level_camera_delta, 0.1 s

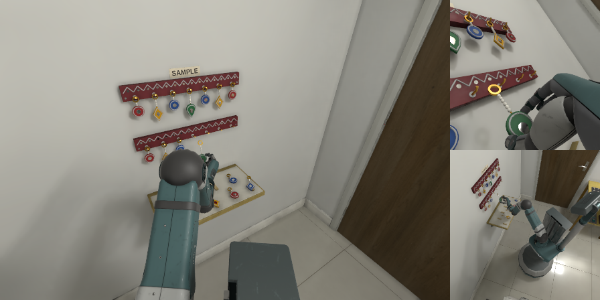R -103 528 775, -51 6 86, 77 -41 49, 23, tips 15 20 124, 15 71 125, 7 44 63. Base. Head -86 32. Camera 1511, 0 53 85, 100 0 0

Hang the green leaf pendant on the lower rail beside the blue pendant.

R486487510522494511485t501512498i501488498m500500500 B500500500 E501500
